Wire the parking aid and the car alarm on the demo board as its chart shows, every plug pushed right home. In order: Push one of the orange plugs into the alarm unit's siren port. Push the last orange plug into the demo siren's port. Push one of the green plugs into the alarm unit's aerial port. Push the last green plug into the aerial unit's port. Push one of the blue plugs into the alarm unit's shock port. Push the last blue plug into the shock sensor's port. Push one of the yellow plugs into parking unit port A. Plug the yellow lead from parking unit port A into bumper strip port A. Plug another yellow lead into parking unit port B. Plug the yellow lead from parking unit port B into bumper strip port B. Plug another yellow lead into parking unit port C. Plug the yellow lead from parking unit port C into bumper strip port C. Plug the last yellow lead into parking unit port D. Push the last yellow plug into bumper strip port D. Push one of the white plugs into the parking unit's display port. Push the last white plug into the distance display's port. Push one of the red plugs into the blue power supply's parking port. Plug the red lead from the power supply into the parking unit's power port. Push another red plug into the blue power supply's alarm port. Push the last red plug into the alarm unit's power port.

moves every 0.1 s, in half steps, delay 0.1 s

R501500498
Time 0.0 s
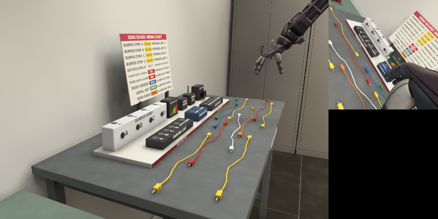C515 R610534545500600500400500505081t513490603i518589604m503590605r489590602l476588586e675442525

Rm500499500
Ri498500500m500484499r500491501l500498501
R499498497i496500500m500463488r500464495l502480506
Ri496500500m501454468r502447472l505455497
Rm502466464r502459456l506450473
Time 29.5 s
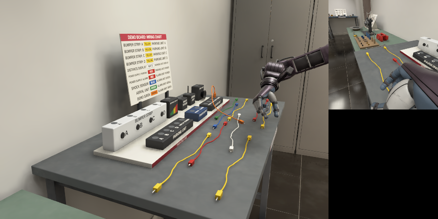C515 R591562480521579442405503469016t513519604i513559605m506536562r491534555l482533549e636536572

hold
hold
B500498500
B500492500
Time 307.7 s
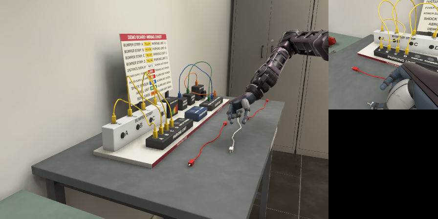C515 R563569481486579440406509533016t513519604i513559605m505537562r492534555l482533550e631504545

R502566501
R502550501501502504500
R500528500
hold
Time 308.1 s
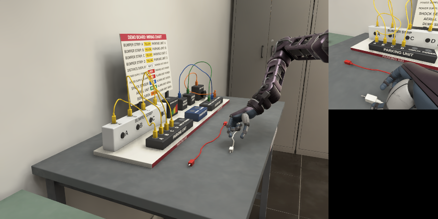C515 R563582482478579442408503538016t513519604i513559605m505537562r492534555l482533550e626511545

hold
hold
R487508489500498500500
R475518479
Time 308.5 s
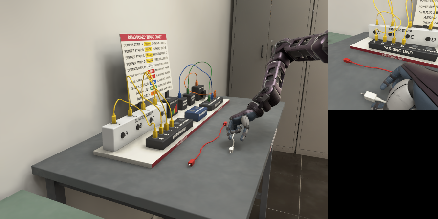C515 R563584482478579442408502538016t513519604i513559605m505537562r492534555l482533550e626512544

R475526475500496500500
R480530479
R489528488
R496522494
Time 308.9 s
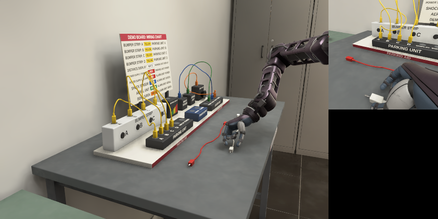C515 R559589478480579442407503536016t513519604i513559605m505537562r492534555l482533550e620518543

R501512498
hold
hold
hold
Rt500505500i500496500
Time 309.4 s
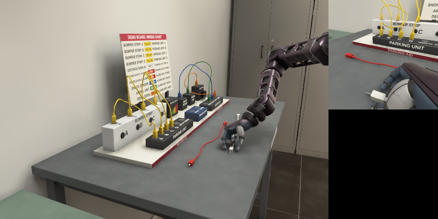C515 R558592478479579442407503536016t513519604i513559605m505537562r492534555l482533550e619520542

hold
Rt500505500i500496500
Rt500504500i500495500
Rt500504500
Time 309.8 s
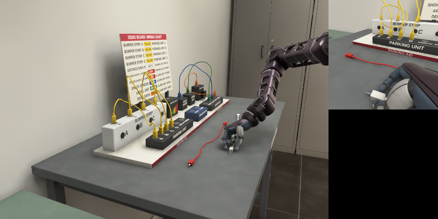C515 R558592478479579442407503536009t513525604i513555605m505537562r492534555l482533550e619520542

Rt500504500i500495500
Rt500504500i500495500
Rt499505500i500495500
Rt500504499i500496499
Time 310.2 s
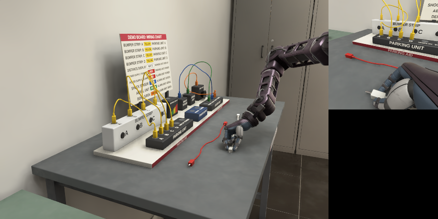C515 R558592478479579442407503536004t513528605i513551606m505537562r492534555l482533550e619520542

Rt501508497i502492497m500500498r500500498l500500498
Rt501512495i502488495m500500497l501500498
Rr500500498l501500498
Rt501513496i501488496m500500497r500500498l501500498
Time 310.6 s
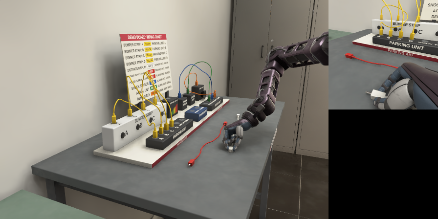C515 R558592478479579442407503536002t513529604i513550605m505537560r492534554l482533548e619520542

Ri502488496r500500498
Rm500500497r500500498l500500498
hold
Rm500500498r500500498l500500498
R499496497m500500498r500500498
R499478497502498501500
